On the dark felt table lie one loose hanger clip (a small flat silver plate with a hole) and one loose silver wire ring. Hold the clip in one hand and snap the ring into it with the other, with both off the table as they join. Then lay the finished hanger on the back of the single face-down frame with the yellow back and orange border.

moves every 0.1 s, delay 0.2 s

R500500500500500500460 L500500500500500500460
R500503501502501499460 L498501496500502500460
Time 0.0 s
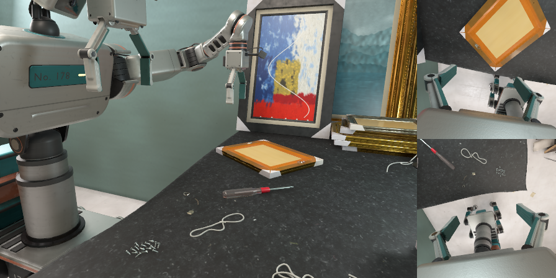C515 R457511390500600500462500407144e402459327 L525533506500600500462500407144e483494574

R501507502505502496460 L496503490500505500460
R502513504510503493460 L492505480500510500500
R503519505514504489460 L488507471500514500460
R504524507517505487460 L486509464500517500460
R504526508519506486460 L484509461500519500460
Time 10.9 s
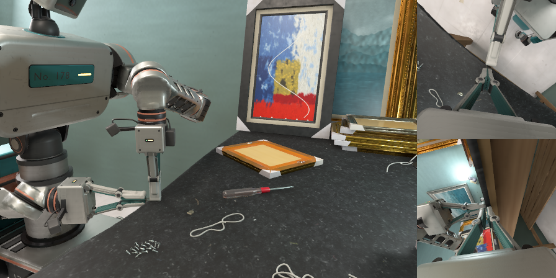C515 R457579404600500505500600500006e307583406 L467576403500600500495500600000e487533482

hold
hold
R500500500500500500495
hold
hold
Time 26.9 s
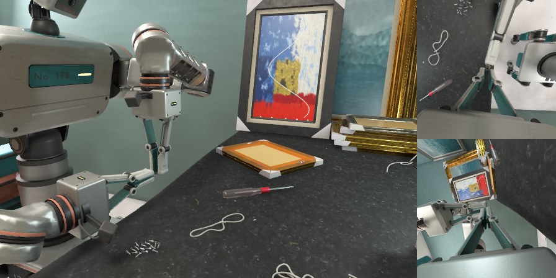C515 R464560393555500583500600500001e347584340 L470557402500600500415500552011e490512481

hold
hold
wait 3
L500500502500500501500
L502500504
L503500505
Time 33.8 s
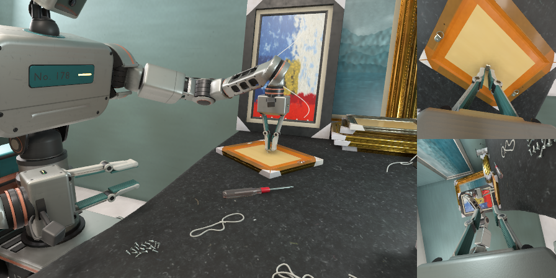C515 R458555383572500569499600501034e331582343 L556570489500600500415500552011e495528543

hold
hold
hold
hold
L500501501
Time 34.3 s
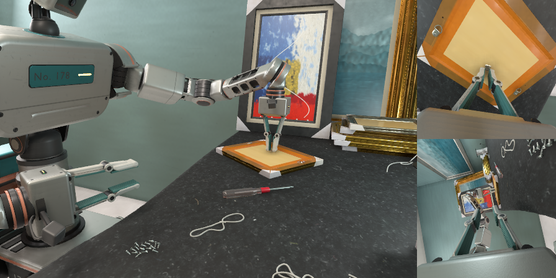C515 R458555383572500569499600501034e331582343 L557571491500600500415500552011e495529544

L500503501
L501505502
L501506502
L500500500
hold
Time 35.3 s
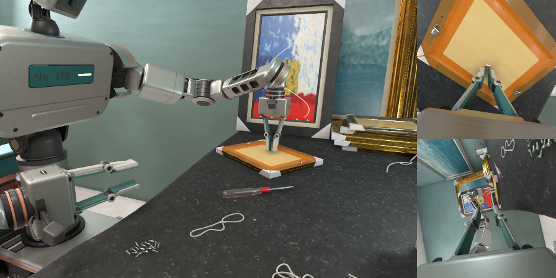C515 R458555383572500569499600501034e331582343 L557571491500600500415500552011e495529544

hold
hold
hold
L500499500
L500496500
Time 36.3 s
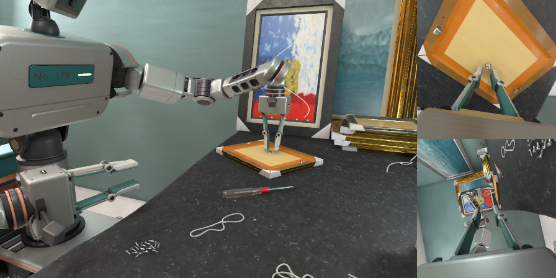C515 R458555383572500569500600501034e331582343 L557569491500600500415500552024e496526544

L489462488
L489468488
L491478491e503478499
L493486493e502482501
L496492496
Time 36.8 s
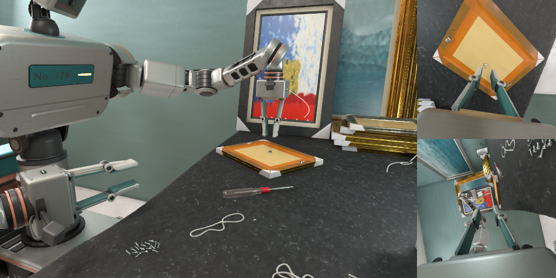C515 R458555383572500569500600501034e331582343 L553554487501600500415501552024e497516544

hold
hold
hold
hold
hold
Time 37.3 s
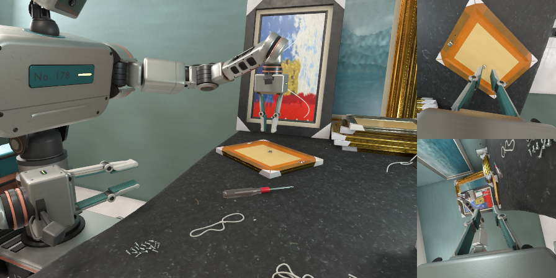C515 R458555383572500569499600501034e331582343 L552552486500600500415500552024e497513544

hold
hold
hold
hold
hold
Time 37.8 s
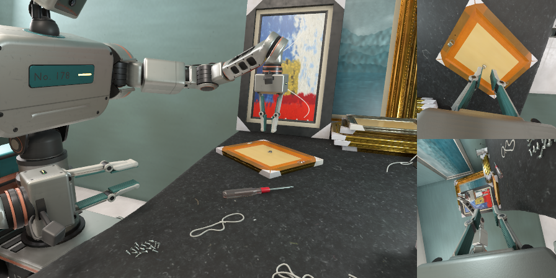C515 R458555383572500569500600501034e331582343 L552552486500600500415501552024e497513544

hold
hold
hold
hold
hold
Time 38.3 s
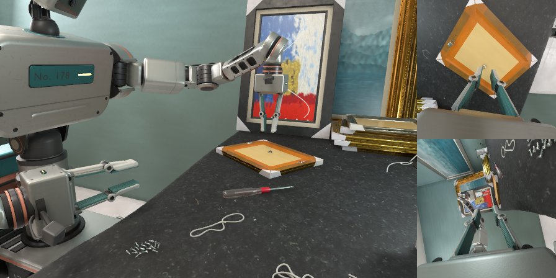C515 R458555383572500569500600501034e331582343 L552552486500600500415501552024e497513544

done
